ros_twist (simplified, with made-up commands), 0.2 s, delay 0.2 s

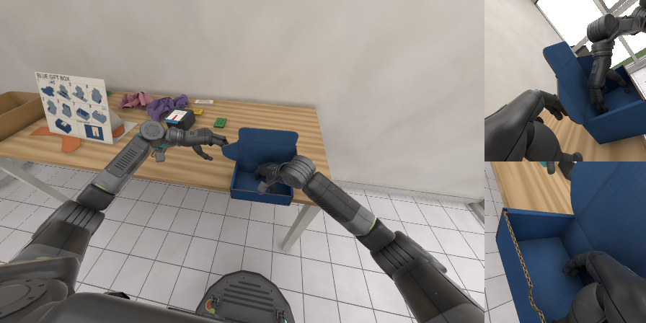R 467 -8 816, 1 0 -100, 79 61 1, 79, tips 15 0 124, 23 93 126, 6 95 124, -10 41 65, -22 39 59. L 511 184 921, 18 -49 -85, -29 80 -53, 59, tips 15 -9 124, 23 -83 126, 6 -84 125, -10 -40 66, -22 -39 59. Base. Head 10 45. Camera 99 16 1358, 66 12 -74, 17 -99 -1

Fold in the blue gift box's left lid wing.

right_twist: {linear: {x: 0.000, y: 0.000, z: 0.000}, angular: {x: 0.00, y: 0.00, z: 0.00}}
right_gripper: {position: 0.079}
right_thumb: {thumb_x: 0.000, thumb_y: 0.000, thumb_z: 0.000}
right_index: {index_x: 0.000, index_y: 0.000, index_z: 0.000}
right_middle: {middle_x: 0.000, middle_y: 0.000, middle_z: 0.000}
right_ring: {ring_x: 0.000, ring_y: 0.000, ring_z: 0.000}
right_little: {little_x: 0.000, little_y: 0.000, little_z: 0.000}
left_twist: {linear: {x: -0.054, y: -0.119, z: 0.006}, angular: {x: 0.00, y: -0.01, z: 0.58}}
left_gripper: {position: 0.060}
left_thumb: {thumb_x: 0.000, thumb_y: 0.000, thumb_z: 0.000}
left_index: {index_x: 0.001, index_y: -0.004, index_z: -0.005}
left_middle: {middle_x: 0.000, middle_y: 0.000, middle_z: 0.000}
left_ring: {ring_x: 0.000, ring_y: 0.000, ring_z: 0.000}
left_little: {little_x: 0.000, little_y: 0.000, little_z: 0.000}
cmd_vel: {linear: {x: 0.000, y: 0.000}, angular: {z: 0.00}}
head: {pan: 0.00, tilt: 0.00}
